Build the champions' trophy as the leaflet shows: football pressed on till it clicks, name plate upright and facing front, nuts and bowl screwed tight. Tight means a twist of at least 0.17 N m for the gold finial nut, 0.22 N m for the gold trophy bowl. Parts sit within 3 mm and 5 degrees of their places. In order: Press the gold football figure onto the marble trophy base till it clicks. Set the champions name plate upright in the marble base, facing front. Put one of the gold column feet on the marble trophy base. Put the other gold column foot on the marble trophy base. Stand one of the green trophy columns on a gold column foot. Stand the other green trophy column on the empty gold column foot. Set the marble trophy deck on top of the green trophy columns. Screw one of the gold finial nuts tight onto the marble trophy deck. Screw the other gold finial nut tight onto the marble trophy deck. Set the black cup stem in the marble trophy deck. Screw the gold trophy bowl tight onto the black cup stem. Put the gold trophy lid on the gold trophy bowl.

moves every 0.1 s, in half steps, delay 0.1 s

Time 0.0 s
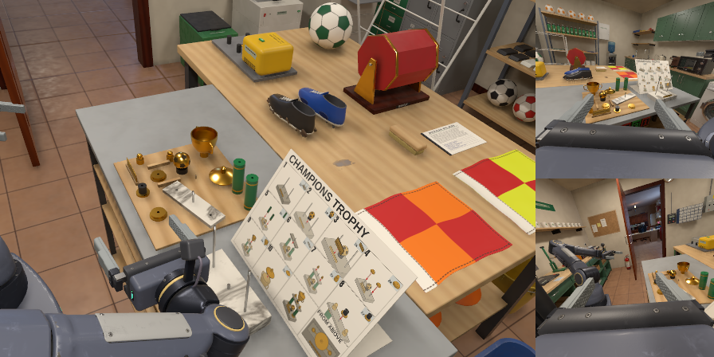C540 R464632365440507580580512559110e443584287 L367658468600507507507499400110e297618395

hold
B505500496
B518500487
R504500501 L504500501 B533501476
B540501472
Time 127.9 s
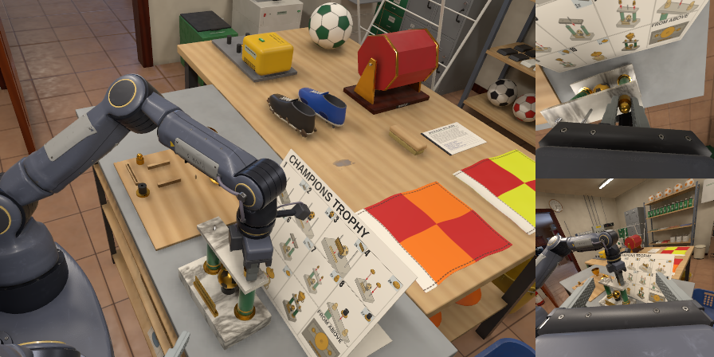C540 R504632317531507595594513468110e425585287 L512677383500600500516500401022e450616432

L496498501500546500500
L496498501500574500500
L496498501500602500500e512526513
L496498501500618500500
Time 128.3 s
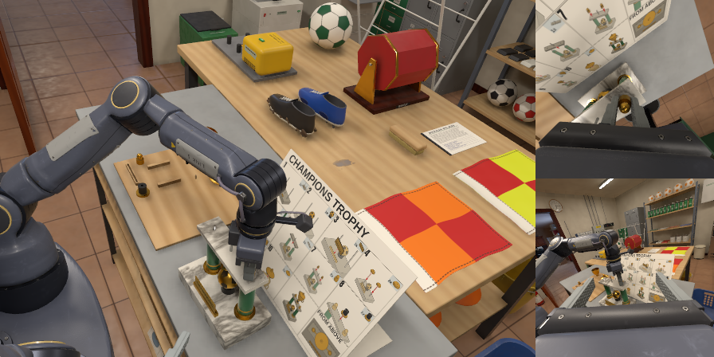C540 R504632317531507595594513468110e425585287 L512677383500600500478500403022e451618433

L496498501500624500500
L496498501500622500500
L496498501500616500500
L496498501501590502500
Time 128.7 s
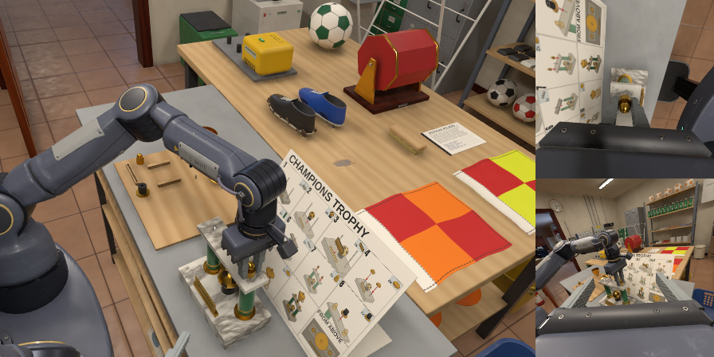C540 R504632317531507595594513468110e425585287 L512677383500600500411500454022e453623435

L496498501501562502500
L496498501500544500500
L496498501500540500500
L496500501500542500500
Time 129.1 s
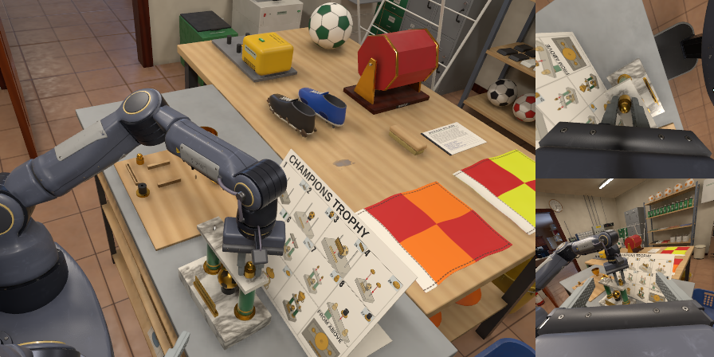C540 R504632317531507595594513468110e425585287 L512677383500600500400500504022e455625436

L496500501500546500500
L496500501500574500500
L496500501500602500500
L496500501500622500500
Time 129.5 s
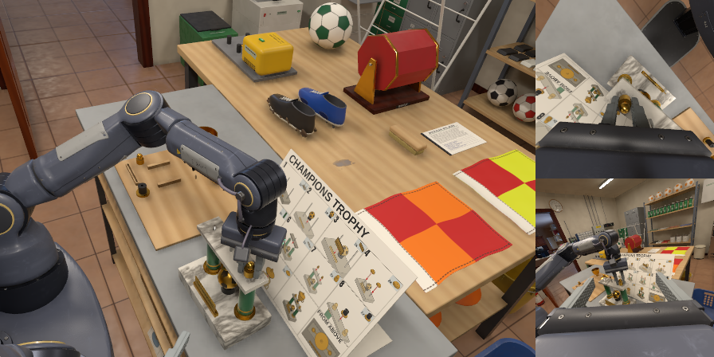C540 R504632317531507595594513468110e425585287 L512677383500600500409500541022e455627436

L496500501501622502500e511526503
L496500501501624502500
L496500501500624500511
L498500501500624500500
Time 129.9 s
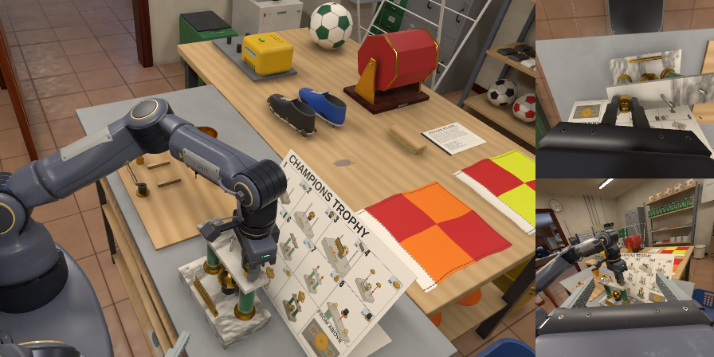C540 R504632317531507595594513468110e426585287 L512677383500600500473499596022e457631437

L498500501500614500500
L498500501500574500500
hold
L496498501
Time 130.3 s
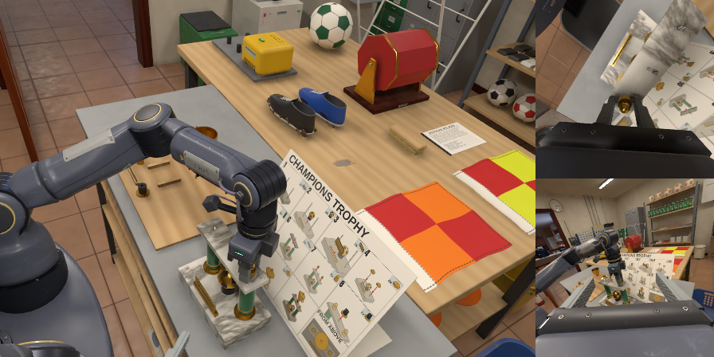C540 R504632317531507595594513468110e426585287 L512677383500600500547500588033e458634437

hold
hold
hold
L498498501500452500500
L498498501500402500500
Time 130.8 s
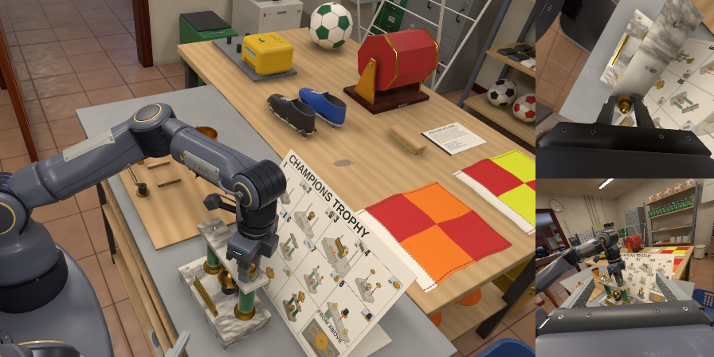C540 R504632317531507595594513468110e426585287 L512677383500600500548500588033e458634438

L498496501500378500500e495488497
L498496499500376500500
L498498501500376500500
L498498501499378498500
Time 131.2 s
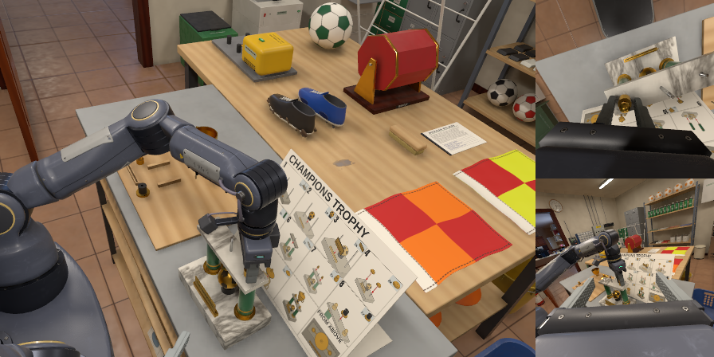C540 R504632317531507595594513468110e425585287 L512677383499600500472499596033e457631437

L496498501499378498500
L496498501500378500500
L498498501500378500500e495486495
L498498501500378500500
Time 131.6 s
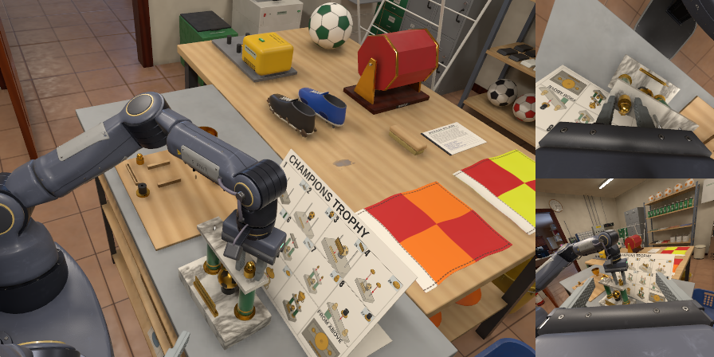C540 R504632317531507595594513468110e425585287 L512677383499600500408499539033e455627436

L496498501500378500500
L498498501499378498500
L498498501499374498500
L496498501500376500500
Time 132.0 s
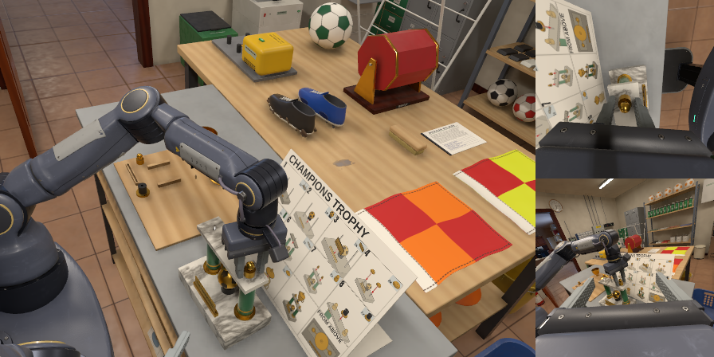C540 R504632317531507595594513468110e425585287 L512677383500600500411500454033e454623435

L496498501500380500500
L498498501499378498500
L498498501500376500500
L496498501500374500500e493482489
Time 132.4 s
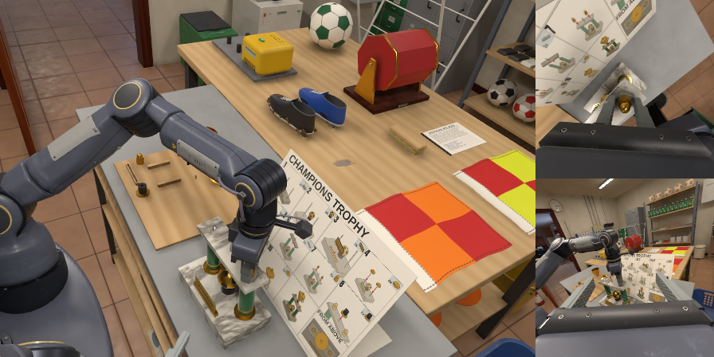C540 R504632317531507595594513468110e425585287 L512677383500600500479500402033e451618433

L496498501500378500500
L496498501500378500500
L498498501500376500500
L498498501500378500500
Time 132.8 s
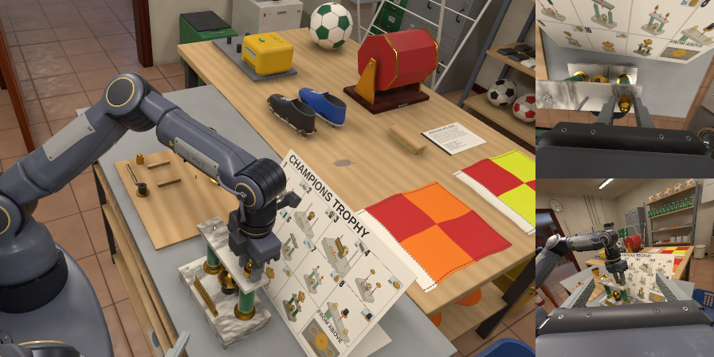C540 R504632317531507595594513468110e426585287 L512677383500600500564500423033e449614430

L496500501500376500500
L496498501502376499467
L496498501502378499500
L498498501500386500500
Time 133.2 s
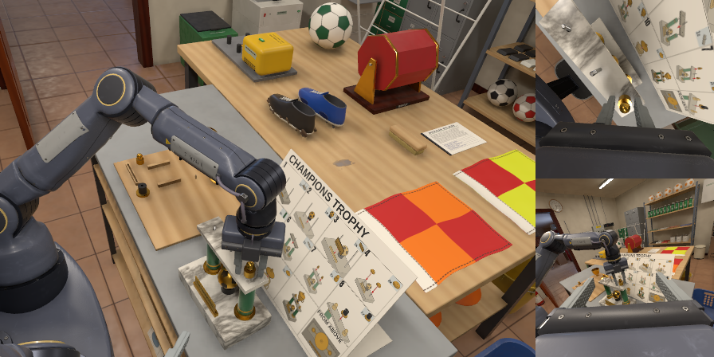C540 R504632317531507595594513468110e426585287 L512677383500600500600500501033e447609426

L498498501500428500500
L496498501500472500500
hold
hold
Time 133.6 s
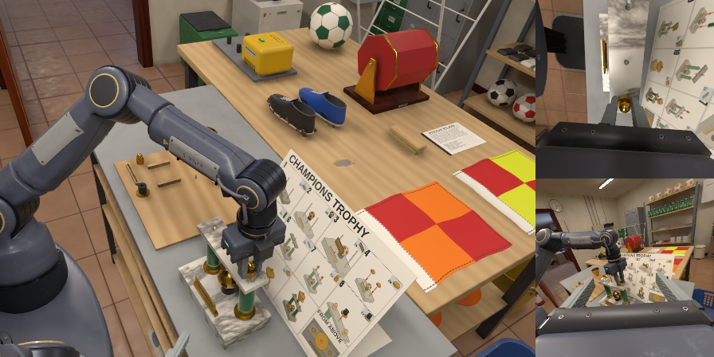C540 R504632317531507595594513468110e426585287 L512677383500600501585500553023e446606423

hold
hold
L496498501500550500500
L496500501500600500500
L496500501500620500500
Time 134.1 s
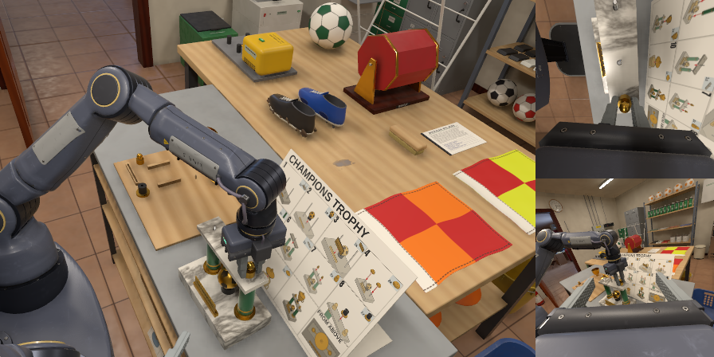C540 R504632317531507595594513468110e426585287 L512677383500600501595500532023e446607424

L498500501498622501500
L498500501498624501500
L498500501500622500500
L498500501500622500500
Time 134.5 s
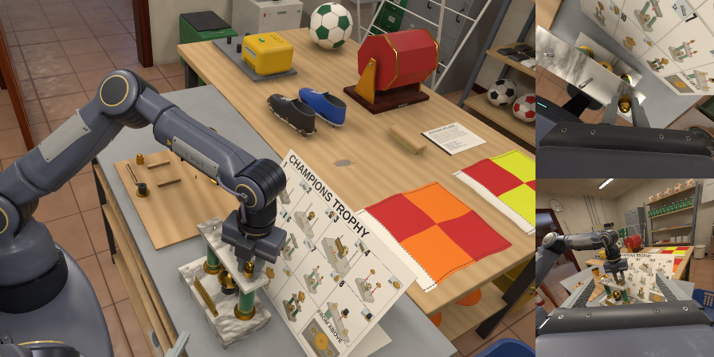C540 R504632317531507595594513468110e426585287 L512677383500600500585500447023e448611428

L496500501500622500500
L496500501500626500500
L496500501500626500500
L496500501498626501500
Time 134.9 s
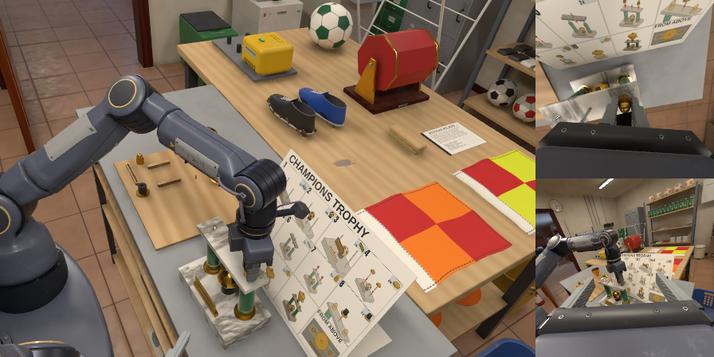C540 R504632317531507595594513468110e426585287 L512677383500600500514500401023e450615431

L496500501498624501500e512530515
L496500501500622500500
L496500501500624500500
L496500501500626500500
